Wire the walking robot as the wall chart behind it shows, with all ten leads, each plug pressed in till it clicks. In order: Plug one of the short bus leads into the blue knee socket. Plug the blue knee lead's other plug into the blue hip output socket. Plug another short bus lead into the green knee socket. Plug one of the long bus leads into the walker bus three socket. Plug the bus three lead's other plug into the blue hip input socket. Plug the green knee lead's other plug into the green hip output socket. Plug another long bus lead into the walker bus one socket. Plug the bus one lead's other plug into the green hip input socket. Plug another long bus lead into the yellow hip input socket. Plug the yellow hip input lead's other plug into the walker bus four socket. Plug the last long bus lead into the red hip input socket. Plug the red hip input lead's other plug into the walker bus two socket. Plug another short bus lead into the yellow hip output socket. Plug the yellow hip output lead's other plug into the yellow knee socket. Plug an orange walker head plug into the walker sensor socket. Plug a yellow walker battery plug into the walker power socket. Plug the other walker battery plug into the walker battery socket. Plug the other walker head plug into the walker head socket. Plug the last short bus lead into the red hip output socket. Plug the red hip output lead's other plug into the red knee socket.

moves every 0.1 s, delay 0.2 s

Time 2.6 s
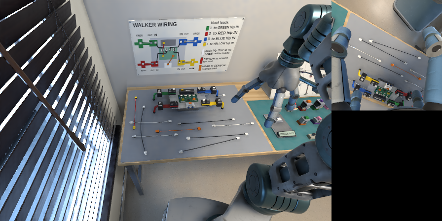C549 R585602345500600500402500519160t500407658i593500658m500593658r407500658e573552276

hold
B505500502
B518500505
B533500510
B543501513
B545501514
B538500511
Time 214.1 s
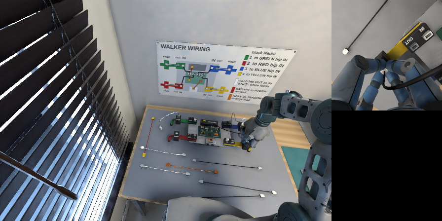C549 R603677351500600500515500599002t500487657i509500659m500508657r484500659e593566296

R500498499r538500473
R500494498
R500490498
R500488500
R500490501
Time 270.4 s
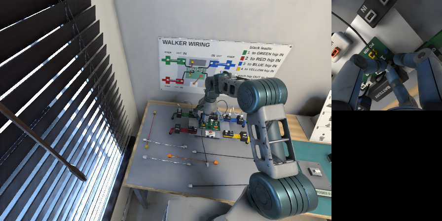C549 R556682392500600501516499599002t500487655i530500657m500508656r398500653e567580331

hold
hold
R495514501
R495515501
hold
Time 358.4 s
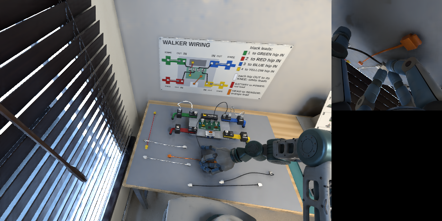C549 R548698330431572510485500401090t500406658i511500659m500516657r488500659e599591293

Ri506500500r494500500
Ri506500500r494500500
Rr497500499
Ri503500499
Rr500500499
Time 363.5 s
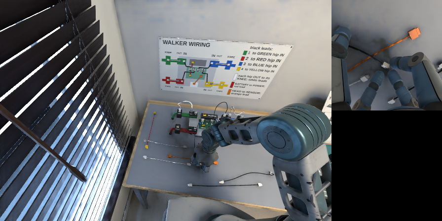C549 R545697330500600500506500400090t500406658i520500657m500516657r480500658e564572295

R500502500
R501502500
R502502501
R503503501
R502503500
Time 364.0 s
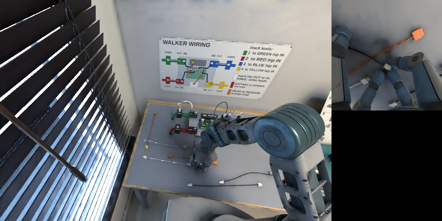C549 R545699331500600500506500400090t500406658i520500657m500516657r480500658e563573296

R501503500
R501503499
R501504499
R500504498m500500501
R500504499
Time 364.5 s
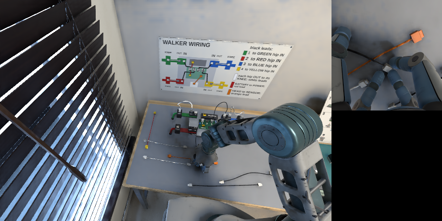C549 R546701330500600500506500400090t500406658i520500657m500515657r480500658e563574297

R500504500m500501501
hold
Rm500502501
Rr499500500
Rm500503501
Ri494500500r506500500
Rm500504502
hold
Ri496500500m500501501r502500500
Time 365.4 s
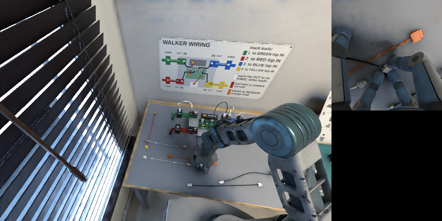C549 R546701330500600500506500400092t500406658i519500658m500517658r482500658e563574297

Rm500500501r503500500
Ri496500499m500499500r503500500
Rm500498500r504500500
hold
Rm500498499
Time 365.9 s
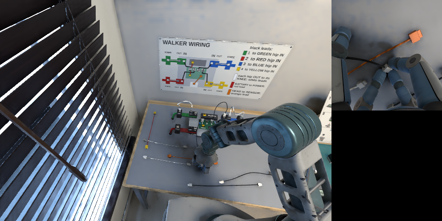C549 R546701330501600500506500400091t500406658i518500659m500517658r486500658e563574297

Ri498500500m500498498r501500500
hold
Ri499500500m500498498
Rm500498498r500500501
hold
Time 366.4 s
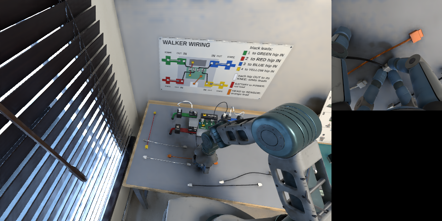C549 R546701330500600500506500400090t500406658i517500658m500515656r487500658e563574297

R499499501
R500493501500501500500
R500489501500504500500i498500500m500501502
R500487500500508500500i497500500r503500499
R500485501500515500500r504500499e505494488
R500483502500522500500i496500500r505500499
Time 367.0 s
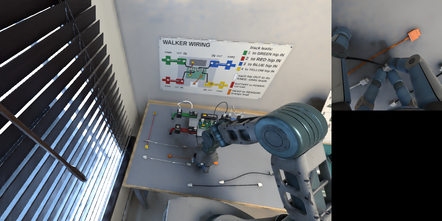C549 R546696330500600500497500400090t500406658i516500659m500516658r486500660e564571295

R501481503500526500500
R500481503500526500500i495500499
R500481503500527500500
R500481502500527500500
R501481503500527500500
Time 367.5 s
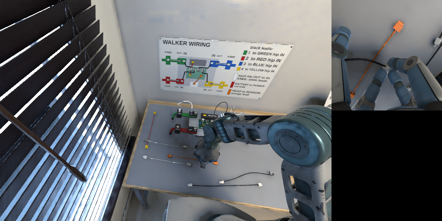C549 R546686332500600501451501413091t500406658i516500660m500516658r487500660e567567289

R500481504499526500500
R500481503499526500500
R500482503500527500500e503498490
R499483504500527500500
R497485505500527500500
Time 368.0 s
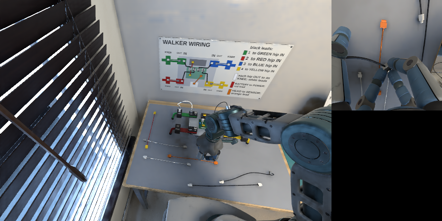C549 R546676333500600500418500443091t500406658i516500660m500516658r487500660e570564284

R493489508500527500500
R490493510500528500500
R488496512500527500500
R486498513500527500500
R486498514500527500500
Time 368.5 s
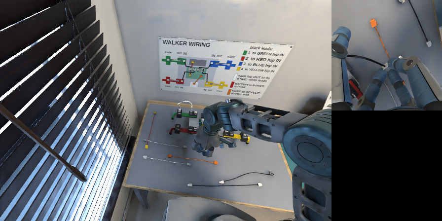C549 R542671338501600500400501490091t500406658i516500660m500516658r487500660e569564285

R486498513500526501500
R485499514500526501500e493510509
R486499513500527500500
R486498513500527500500
R486499514501527500500
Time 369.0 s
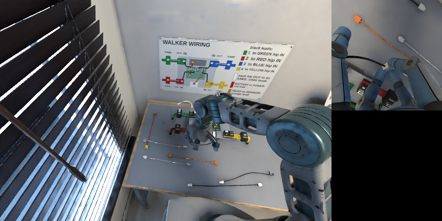C549 R534670346500600500410501544091t500406658i516500660m500516658r487500660e565568291

R486499514501527500500
R485498513500526501500
R485498513500526501500
R486499513500527500500
R486499514501527500500
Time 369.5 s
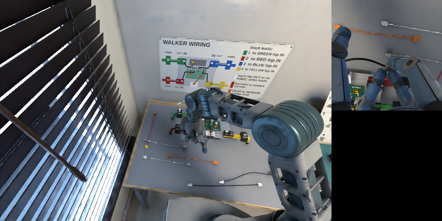C549 R527669352500600500438500578091t500406658i516500660m500516658r487500660e561572297

R486498514501527500500e492510509
R486498513500527500500
R486499513500526500500
R486500516501525501500
R488501517501524501500
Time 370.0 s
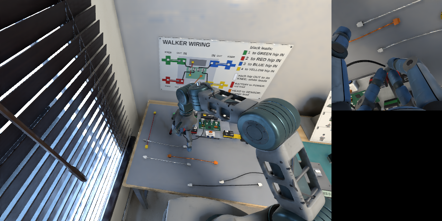C549 R519668360501600500488500599091t500406658i516500660m500516658r487500660e556576304

R492503520500519500500
R496506522500512500500
R499508524500506500500
R502508524501503500500
R503509523
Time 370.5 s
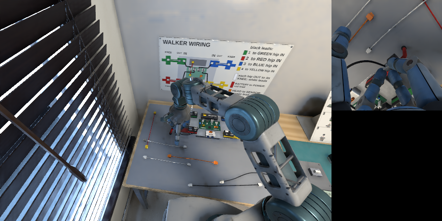C549 R516671372500600500514500599091t500406658i516500660m500516658r487500660e552582314

R503509521
R502505513
hold
hold
hold
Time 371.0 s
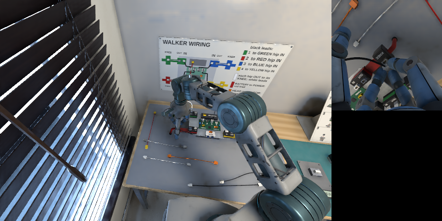C549 R517674379500600500515500599091t500406658i516500660m500516658r487500660e551585320

Ri493500497r503500498
Ri490500495
Rr502500498
Rr504500497
Rr508500496
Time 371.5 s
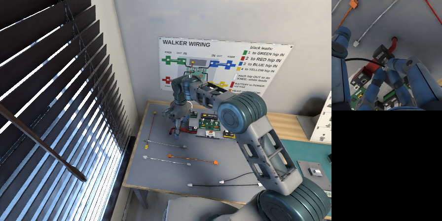C549 R517674379500600500514500599091t500406658i513500659m500516658r485500660e551585320

Rr511500495
hold
hold
hold
R499505500499501500500
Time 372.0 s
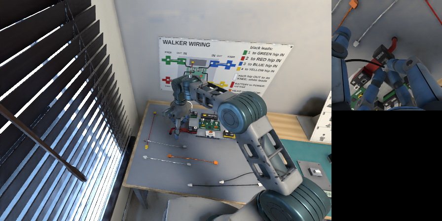C549 R517674379500600500514499599091t500406658i513500659m500516658r485500660e551585320

R498510500
R499511501
R500508501500500501500e501508500
R501506501
R501507500
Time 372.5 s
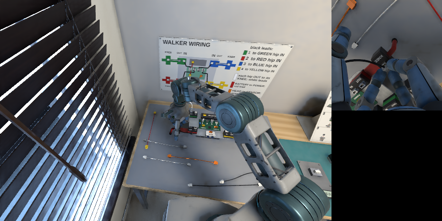C549 R516677379500600500515500599091t500406658i514500659m500516658r486500659e551588321

R500508500
R500508499
hold
R500505498r508500497
R500501498i491500496
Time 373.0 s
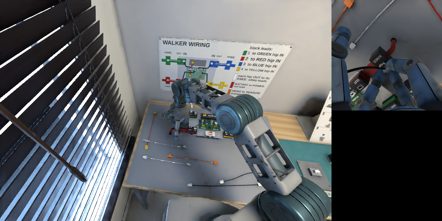C549 R516679380499600500516500599091t500406658i514500659m500516658r487500659e551589321

R500495499
R500490498
R499487496
R499491491
R498496487
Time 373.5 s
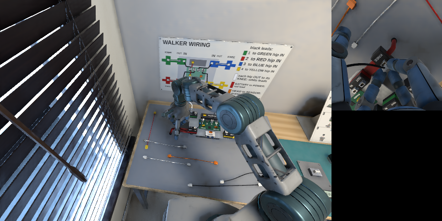C549 R516675379499600500515500599091t500406658i514500659m500516658r486500660e552587320

R498498490
hold
hold
hold
Rt500501498m500498499
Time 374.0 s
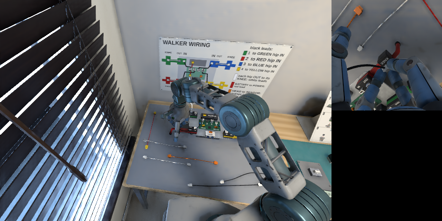C549 R516674375500600500515501599091t500406658i514500659m500516658r486500660e552585317

Rt500511503
Rt500527507
Rt500527506m500498500
Rt500528503
Rt500528500m500498500
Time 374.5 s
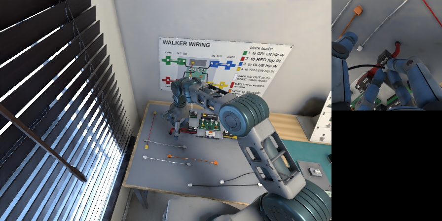C549 R516674375500600499515501599063t500433664i514500659m500515658r486500660e552585317

Rt500527498m500497499
Rt500526496m500496499
Rt500523495
hold
hold
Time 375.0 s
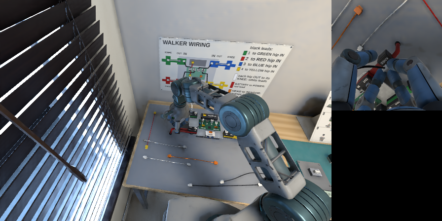C549 R516674375500600499515501599024t500470660i514500659m500514658r486500660e552585317

hold
hold
R500502495
R499504491
R499506493
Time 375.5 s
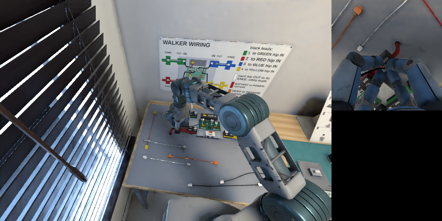C549 R516675374500600500515501599016t500478658i514500659m500513658r486500660e552585317

R500507498
R501506502
R501503505
R500501506
R500501506t500504499m500502500
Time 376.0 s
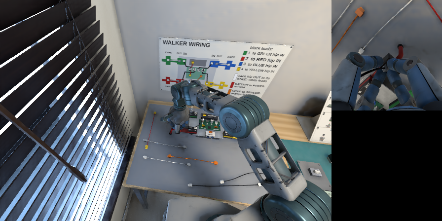C549 R516677374500600500515501599015t500478658i514500659m500512658r486500660e552586317

R501501505m500503500
R502502505m500505500
R501502504m500505500
R500502503m500502500
Rm500499500
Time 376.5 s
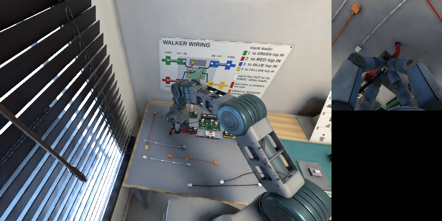C549 R516678376500600499515501599015t500482658i514500659m500516657r486500660e551587319

hold
hold
hold
Rt500505500i496500498m500496500r505500497
hold
Rt500505500m500495500r505500498
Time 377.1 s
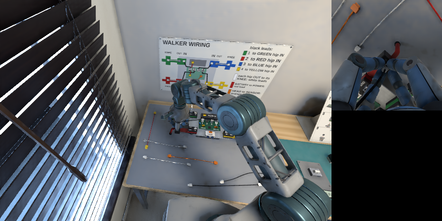C549 R516678376500600499515501599011t500484658i514500659m500514657r486500660e551587319

Rt500499499m500495500
Rt500499499m500495500r505500498
Rm500494499
Rt500510496i484500492m500488493r518500491
Rt500519491i471500482m500476483r530500481
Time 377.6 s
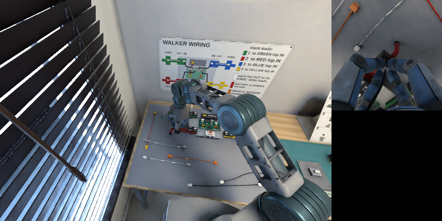C549 R516678377499600500515500599007t500484657i514500659m500510658r485500660e551587319

R500499499t500524486i462500472m500467474r539500471
R500495498r539500471
R500491498
R500487499
R500490500
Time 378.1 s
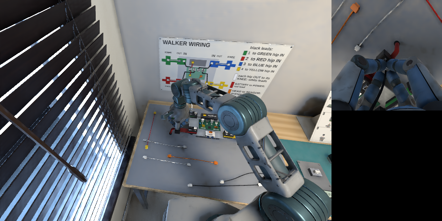C549 R516675376499600500515500599002t500487657i513500659m500508657r487500659e552586319

R500495501
hold
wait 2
Rt500521488i506500500r494500500
hold
Ri506500500r494500500
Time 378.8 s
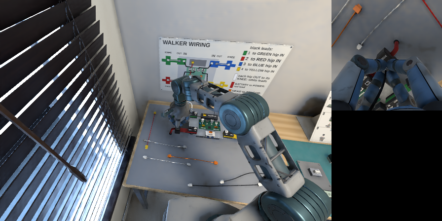C549 R516673376500600500515501599002t500487657i513500659m500508657r487500659e552585318

Ri506500500r494500500
Ri506500500r494500500
Ri506500500r493500501
Ri506500499r493500501
hold
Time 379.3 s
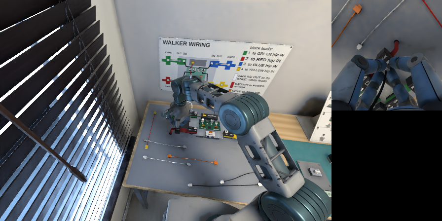C549 R516673376500600499515501599002t500487657i522500658m500508657r478500659e552585318

hold
hold
hold
R504489504i510500501e504500498
R509477508
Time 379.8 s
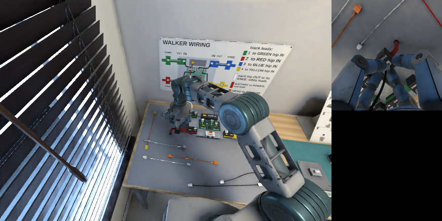C549 R516673376500600499515501599002t500487657i526500657m500508657r472500660e552585318

R516469514i510500501
R520467519i511500501
R527473525i511500501
R531479529
R535486533
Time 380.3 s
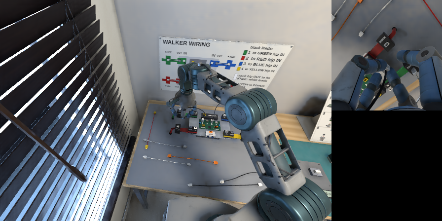C549 R525658385499600500515500599002t500487657i542500659m500508657r472500660e557581321

R536490533
R534498531
R529506527e508514519
R518519517e505517513
R508529507
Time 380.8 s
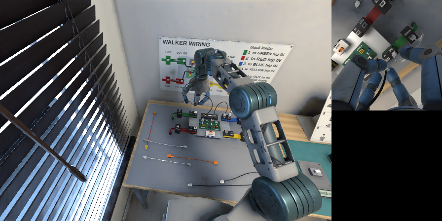C549 R543655401499600499515501599002t500487657i546500659m500508657r472500660e563586332

R502531502
R500527500
R499516500
hold
R500500500
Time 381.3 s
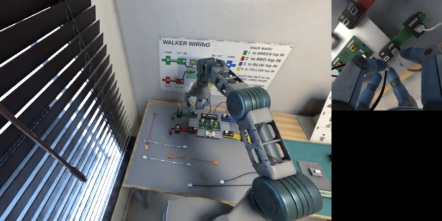C549 R545668403500600499515501599002t500487657i546500659m500508657r472500660e563592334

hold
R500501500
R500507500
R500512500501500499500
R500513500
R500511500
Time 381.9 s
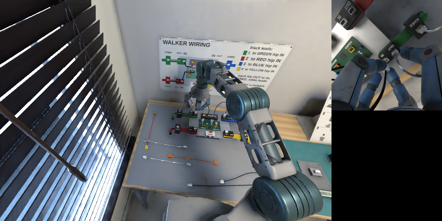C549 R545671403500600500515500599002t500487657i546500659m500508657r472500660e563593334

R500509500
R500507500
R500505500
R500506500
R500507500
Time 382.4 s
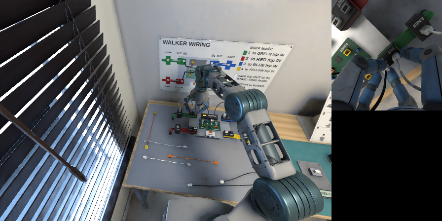C549 R545675403500600501515499599002t500487657i546500659m500508657r472500660e562594335

R500508500
hold
R501507500
hold
hold
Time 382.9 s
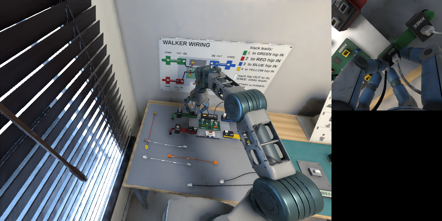C549 R545677403500600501515499599002t500487657i546500659m500508657r472500660e562595335

hold
R500502500
R500500500
hold
hold
Rt500492498m500506500
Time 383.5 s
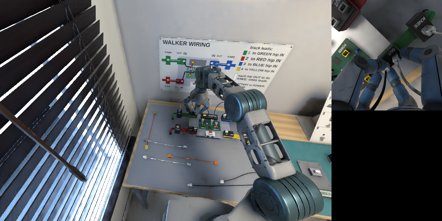C549 R545677403500600500515500599002t500487657i546500659m500508657r472500660e562595335

hold
Rt500492498m500506500
Rt500490500m500506500
Rt500495502i501500499m500506500r499500499
Rt500498503m500506501r498500499
Rm500504501r497500499
